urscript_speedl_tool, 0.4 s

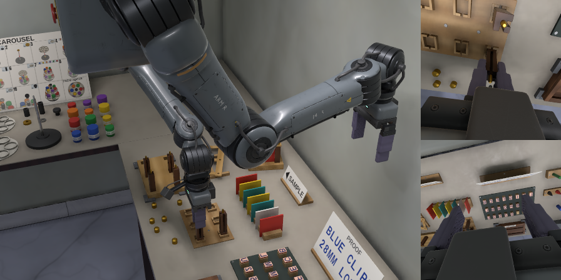R 352 667 1005, 0 100 0, 29 0 -96, 94. L -58 962 1086, 0 100 0, 29 0 -96, 17. Base. Camera 1035, -1 54 84, 100 3 0

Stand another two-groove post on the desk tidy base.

speedl(in_tool([0.000, 0.000, 0.000, 0.00, 0.00, 0.00]), a=5) # right
rq_move(0) # right
speedl(in_tool([0.000, -0.008, -0.052, 0.00, 0.00, 0.00]), a=5) # left
rq_move(233) # left
set_base([0.000, 0.000, 0.000])
